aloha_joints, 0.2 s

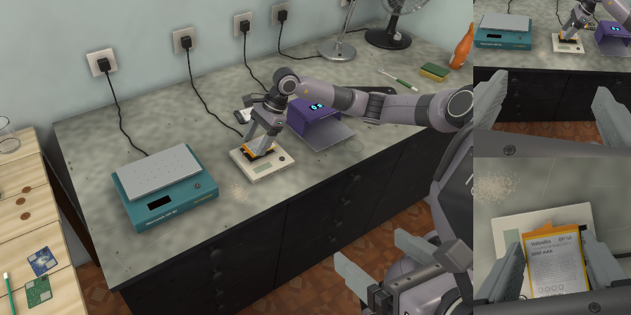R joints 25 50 -5 92 -118 89 -24, 499 -422 71, 38 22 -90, 52 -85 1, 63. L joints 54 34 -18 135 -96 83 10, 361 79 337, 35 -82 -45, -93 -38 -3, 94. Torso joints 416. Camera 552 320 777, 0 -70 -72, -100 0 0
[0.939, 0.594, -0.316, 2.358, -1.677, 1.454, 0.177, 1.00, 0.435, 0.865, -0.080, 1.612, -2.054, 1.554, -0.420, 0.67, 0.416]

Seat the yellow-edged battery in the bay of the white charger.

[0.939, 0.594, -0.316, 2.358, -1.677, 1.454, 0.177, 1.00, 0.375, 0.909, -0.036, 1.610, -2.022, 1.539, -0.454, 0.59, 0.416]
